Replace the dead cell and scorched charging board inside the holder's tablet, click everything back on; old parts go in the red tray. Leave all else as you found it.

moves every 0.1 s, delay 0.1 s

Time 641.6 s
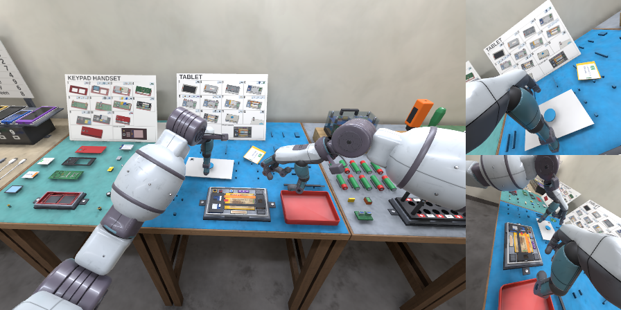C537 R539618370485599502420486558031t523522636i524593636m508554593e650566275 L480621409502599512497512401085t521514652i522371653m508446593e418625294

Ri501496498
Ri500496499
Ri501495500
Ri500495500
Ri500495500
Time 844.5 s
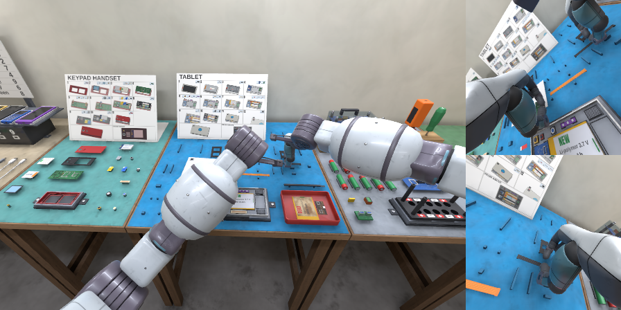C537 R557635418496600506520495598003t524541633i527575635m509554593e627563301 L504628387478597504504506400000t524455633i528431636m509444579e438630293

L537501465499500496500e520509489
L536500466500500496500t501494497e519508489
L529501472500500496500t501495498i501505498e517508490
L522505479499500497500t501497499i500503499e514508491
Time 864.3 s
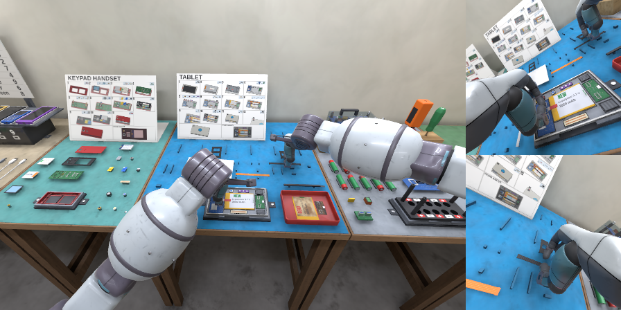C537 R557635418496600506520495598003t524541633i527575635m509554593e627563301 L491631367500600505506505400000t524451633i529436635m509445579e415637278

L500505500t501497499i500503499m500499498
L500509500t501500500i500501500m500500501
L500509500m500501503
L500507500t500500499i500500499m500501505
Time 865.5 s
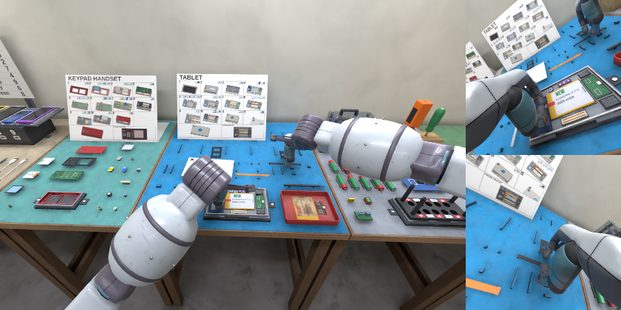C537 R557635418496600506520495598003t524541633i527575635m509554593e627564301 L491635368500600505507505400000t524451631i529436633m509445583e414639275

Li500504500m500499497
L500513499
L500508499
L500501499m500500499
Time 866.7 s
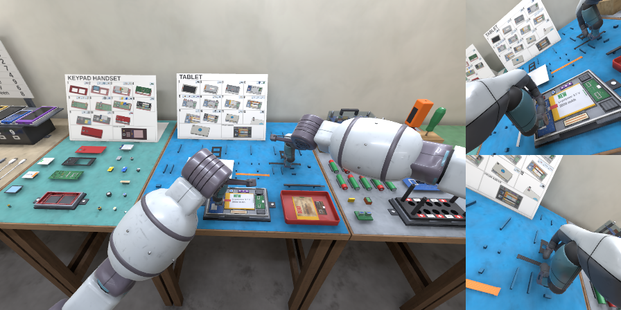C537 R557635418496600506520495598003t524541633i527575635m509554593e627563300 L491631367500600505506505400000t524451633i528436635m509444579e415637278

L501501500t500499500i500501500m500500499
L504504500500502500500t501501499i500497500m500501503
L507508500500504500500t500505500i499492501m500501507
L506508500t500507500i499490500m500503511
L502507500m500502510
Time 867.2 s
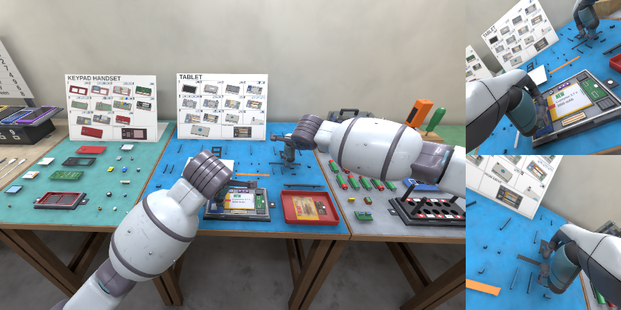C537 R557635418496600506520495598003t524541633i527575635m509554593e627563300 L493632367500600505504505400000t524453633i528433635m509445581e415637277

L500506500500501500500t500503500m499499508
L500505500m499498505
hold
L500501499m500500501
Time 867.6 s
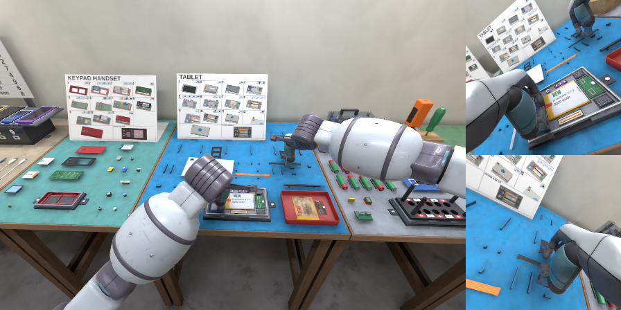C537 R557635418496600506520495598003t524541633i527575635m509554593e627563300 L493635367499600504502504400002t524458633i527425635m508446592e415638276

Lt501498500i500501500
L500501500t500495500i500504500
hold
Li500504501
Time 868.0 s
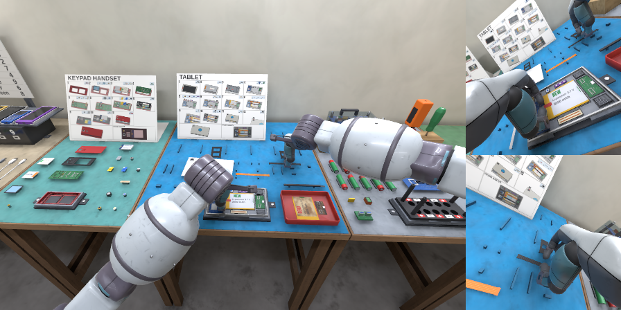C537 R557635418496600506520495598003t524541633i527575635m509554593e627563301 L493635367500600505502505400000t524456633i527427635m508446593e415638276

Lt500497501i500504501
Li500504501
Lt501500500i500500501
Lt501499498i500501499
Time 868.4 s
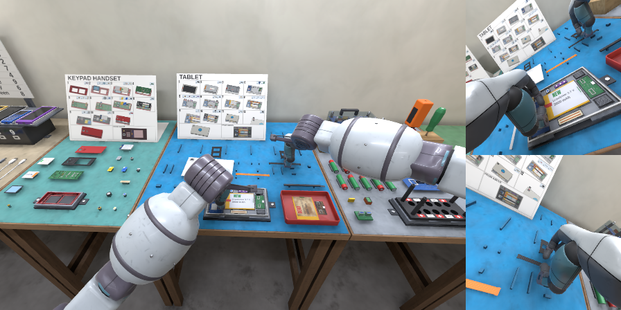C537 R557635418496600506520495598003t524541633i527575635m509554593e627563301 L493635367500600505502505400000t524453634i527431635m508446593e415638276

Lt501497497i501503498m500500497
Lm500501496
Lt501495498i501505498
L500500500m500500496
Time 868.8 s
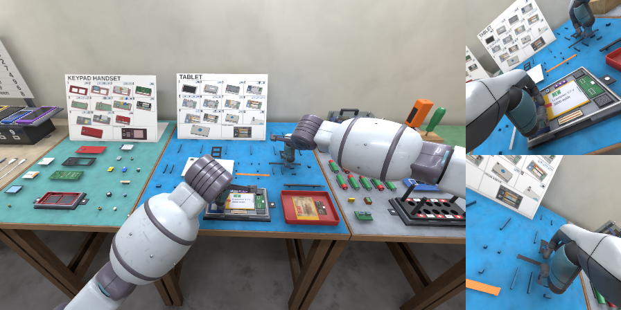C537 R557635418496600506520495598003t524541633i527575635m509554593e627563301 L493635367500600505502505400000t524454633i528431635m508446590e415638276

L500499500m500500496
L500498500m500500496
L500497500t500496498i500503499m500500496
Lm500500496
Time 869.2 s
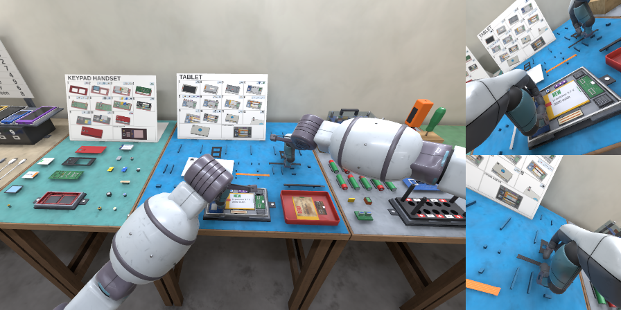C537 R557635418496600506520495598003t524541633i527575635m509554593e627563300 L493634367500600504502504400000t525451632i528434634m508446585e415638276

Lm500500496
Lm500500497
Lm500499497
L500499500
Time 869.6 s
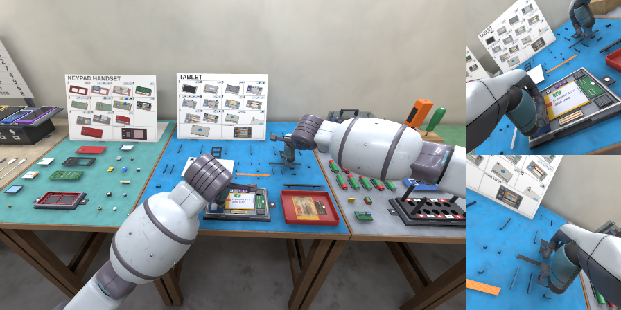C537 R557635418496600506520495598003t524541633i527575635m509554593e627563300 L493634367500600504502504400000t525450632i528434634m508446581e415638277

L500497500t500500501i500500501m500499498
L500496500i500499501m500499500
L500497500t500502501i500498501m500500504
Lt500504500i499494500m500500507
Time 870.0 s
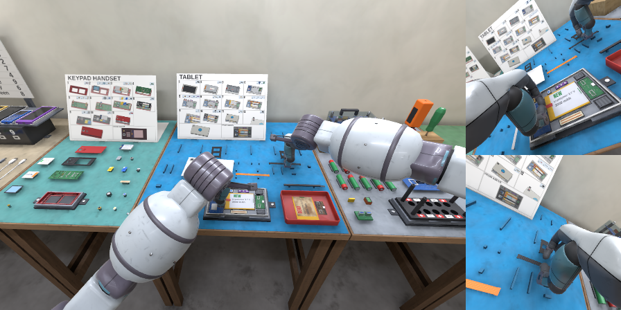C537 R557635418496600506520495598003t524541633i527575635m509554593e627563300 L493633367500600505502505400000t524451633i528433635m508445579e415638277

Lt500506500i499493500m500501512
Lt500506500i499494500m500501510
Lm500501505
Lm500500503
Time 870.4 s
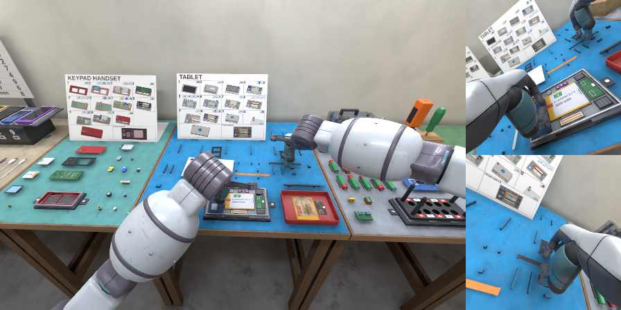C537 R557635418496600506520495598003t524541633i527575635m509554593e627563300 L493632367500600504502504400001t524457633i527426635m508446591e415638277

hold
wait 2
L501501501
L501502501500501500500
L500503501500502500500
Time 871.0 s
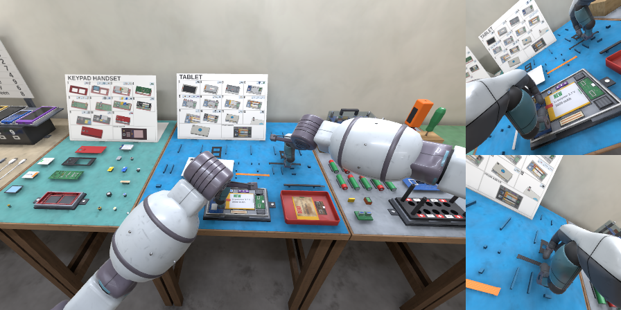C537 R557635418496600506520495598003t524541633i527575635m509554593e627563301 L494633367500600504502504400002t524459633i527426635m508446593e415638277

L500504501500503500500
L500504501
L500504500
hold
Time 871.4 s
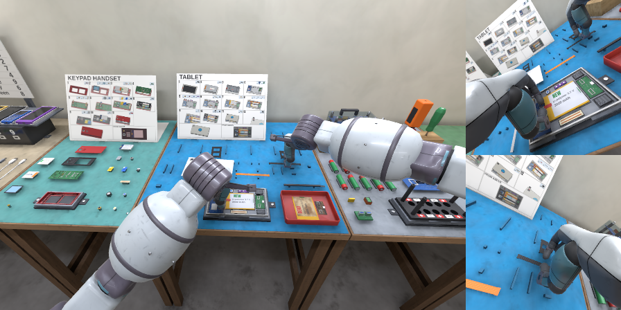C537 R557635418496600506520495598003t524541633i527575635m509554593e627563300 L494634367500600504499504400002t524459633i527426635m508446593e414638276

L500501500
Lt500498500i500501500
Lt500494500i501504500
hold
Li501504500
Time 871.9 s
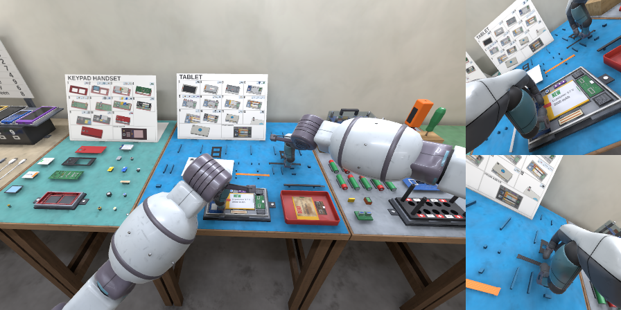C537 R557635418496600506520495598003t524541633i527575635m509554593e627563300 L494635367500600504499504400000t524455633i527428635m508446593e414638276

Lt500497500i500504500
Lt500502500i499499500
Lt500500499i500501500m500500499
Lt500497498i500502499m500500496
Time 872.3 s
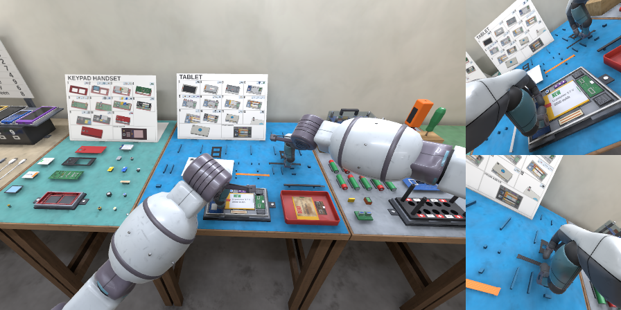C537 R557635418496600506520495598003t524541633i527575635m509554593e627563301 L494635367500600504499504400000t524454633i527430635m508446593e414638276

Lt501495498i501505498
Lm500500496
Lt501495498m500500496
Lt500497499i500503500m500500496
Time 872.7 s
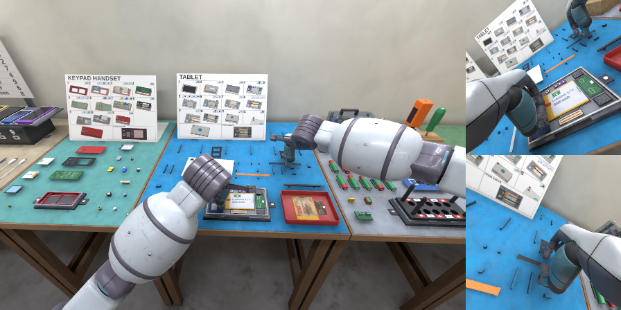C537 R557635418496600506520495598003t524541633i527575635m509554593e627563301 L494635367500600504499504400000t525451632i528433634m509446589e414638276

Lt500497499m500500496
Lt500497499i500503499m500500496
L500497500t500496499m500500496
L500494500
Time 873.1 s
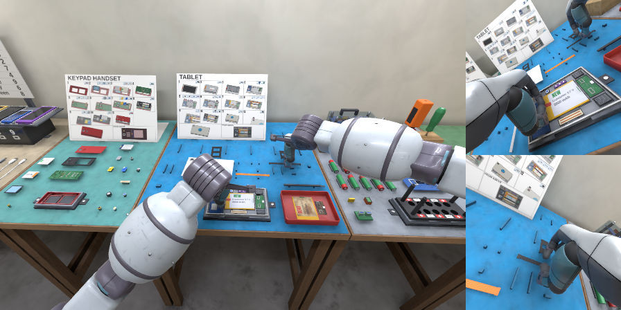C537 R557635418496600506520495598003t524541633i527575635m509554593e627563301 L494635367500600504499504400000t524450632i528434634m509446584e414638276

Lt500499499i500500499m500500501
Lt500504500i499495500m500502505
Lt500508501i499492501m500500509
hold
